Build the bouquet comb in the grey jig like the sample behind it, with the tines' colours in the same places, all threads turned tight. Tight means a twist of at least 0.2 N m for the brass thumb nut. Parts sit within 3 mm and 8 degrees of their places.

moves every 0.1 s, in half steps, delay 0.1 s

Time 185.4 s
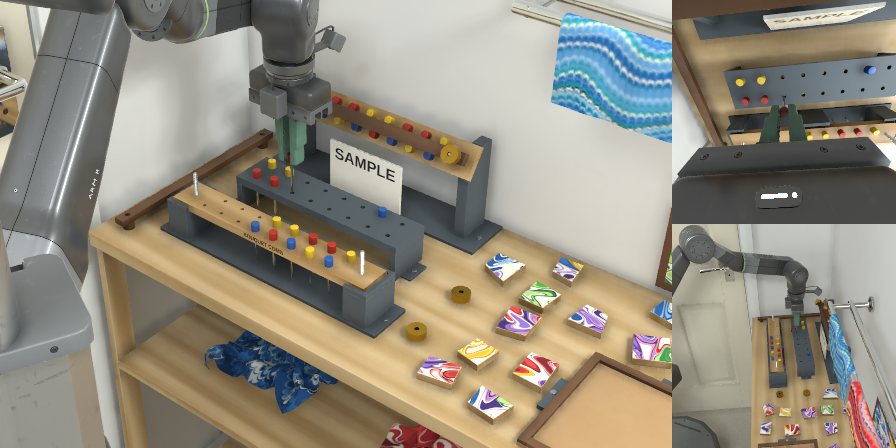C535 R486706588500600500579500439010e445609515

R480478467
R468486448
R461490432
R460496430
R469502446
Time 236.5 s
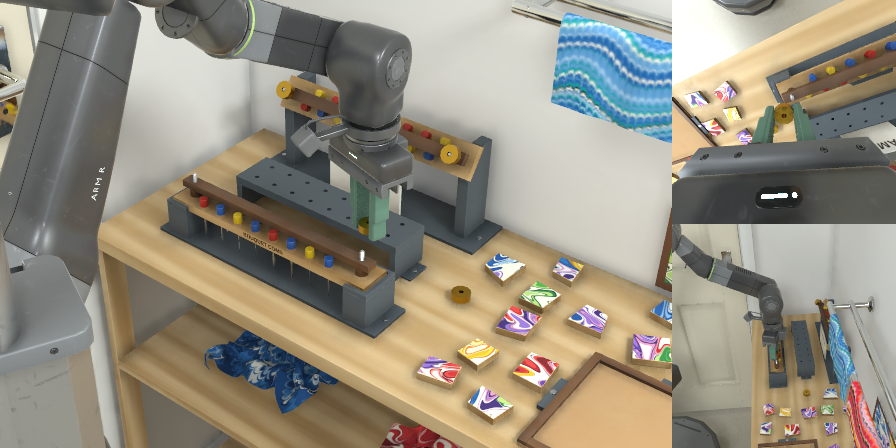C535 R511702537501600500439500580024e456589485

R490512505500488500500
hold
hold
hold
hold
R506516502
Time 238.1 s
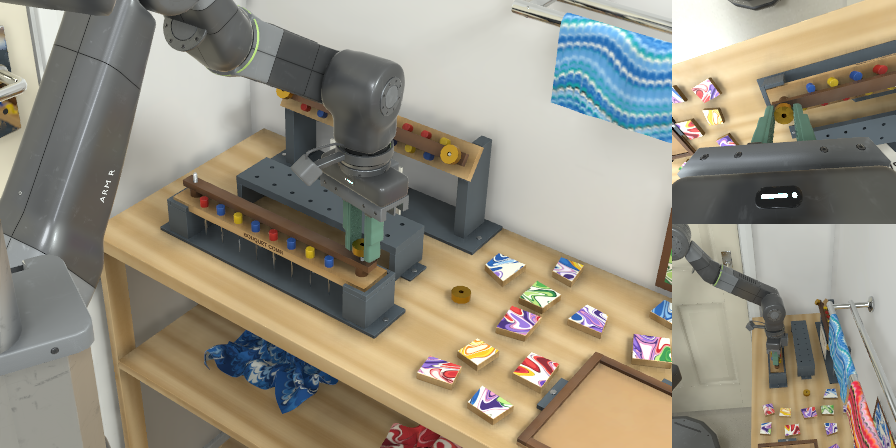C535 R510712539500600500433500575024e458594491

R499510497500504500500
R500508500500528500500
R500502500502558501500
R498500499500588500500
R499500497500608500500
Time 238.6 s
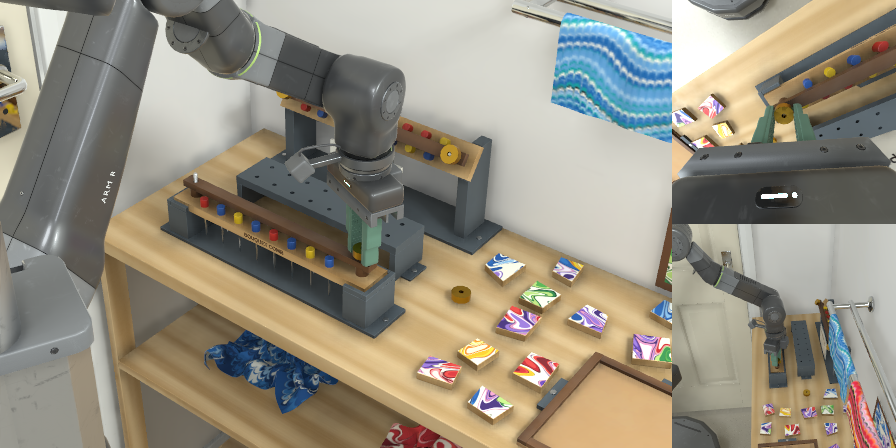C535 R510714539500600500459500591024e459594492

R498500499500616500500
R498500499500618500500
R498500499500618500500
R498500499500618500500
R498500499500618500500
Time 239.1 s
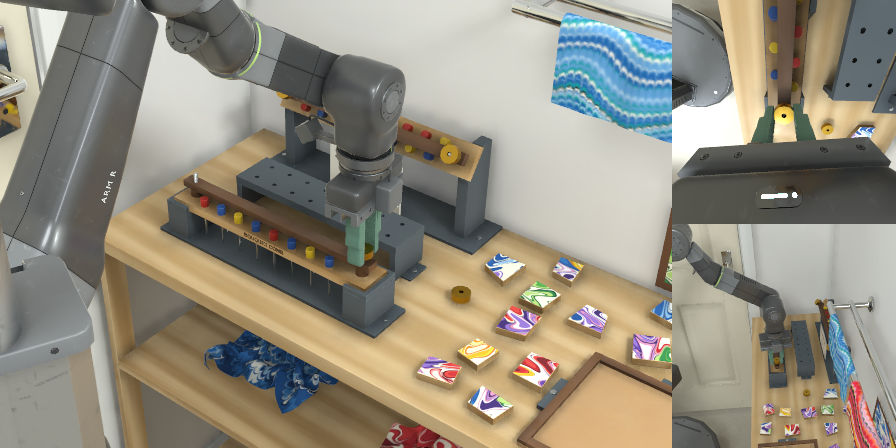C535 R510714539500600500561500579024e459594492

R498500499500618500500
R498500499500618500500
R498500499501616498500
R498500499501616498500
R498500499500618500500
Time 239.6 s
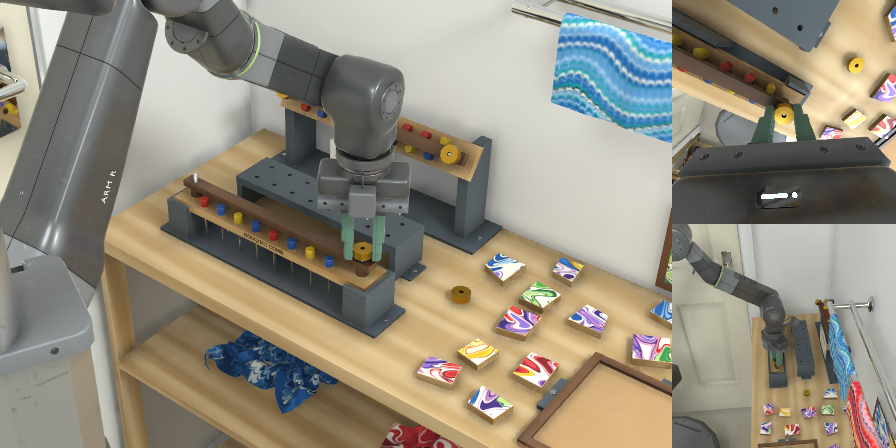C535 R510714539500600500598500481024e459594492

R498500499500618500500
R498500499501618498500
R498500499500618500500
R499500497500618500500
R501500498501618498500
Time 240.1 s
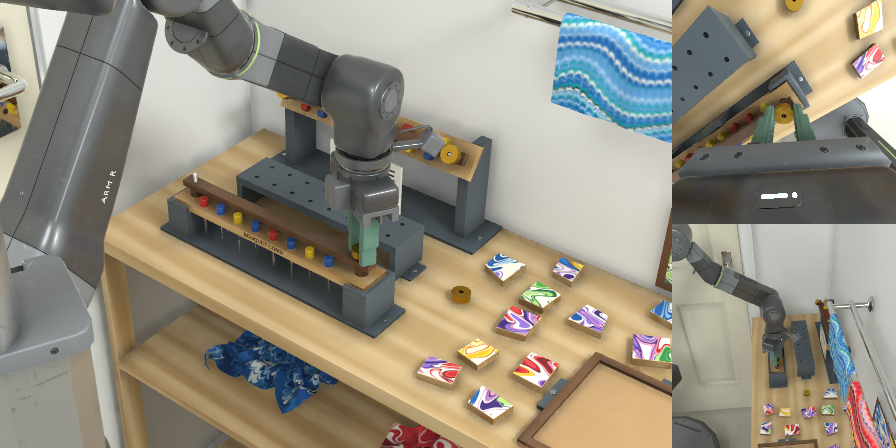C535 R510714539500600500527500404024e459594492

R501500498500618500500
R501500498500618500500
R498500499500618500500
R498500499500616500500
R498500499500616500500
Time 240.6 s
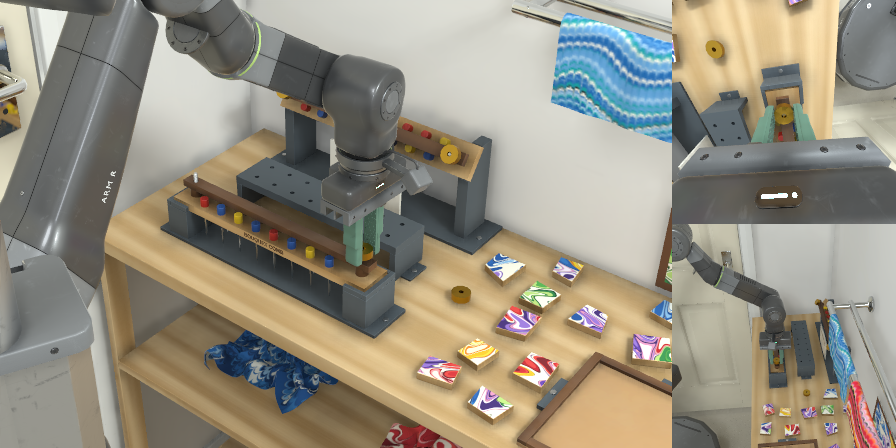C535 R510714539500600500427500432024e459594492

R499500497500618500500
R499500497500616500500
R499500497500598500500
R499500497500576500500
R498500499500542500500
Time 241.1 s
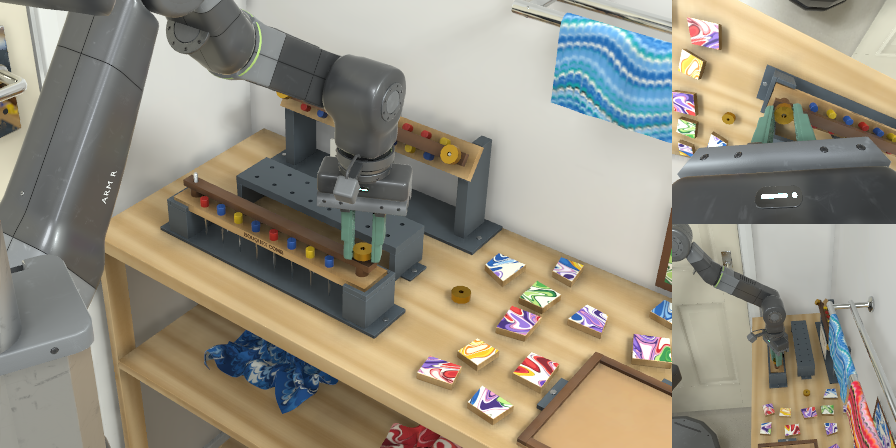C535 R510714539500600500403500525024e459594492

R498500499500514500500
hold
hold
R498500499500500500510
hold
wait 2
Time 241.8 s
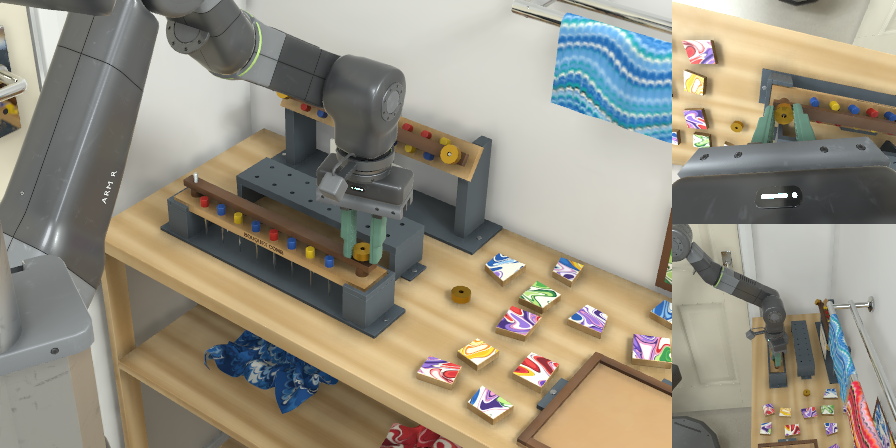C535 R510714539500600500407500537025e459594492

hold
hold
R501498498500484500500
R501498498500456500500
R499500497501426498500
